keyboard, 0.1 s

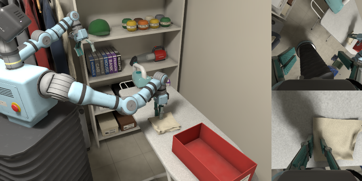R 117 725 928, 2 100 -4, 36 -4 -93, 23. L -319 459 1230, 28 94 -21, 80 -35 -48, 120. Camera 1624, -1 52 86, 100 3 0

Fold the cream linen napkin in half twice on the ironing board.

R> d1 s2 x8
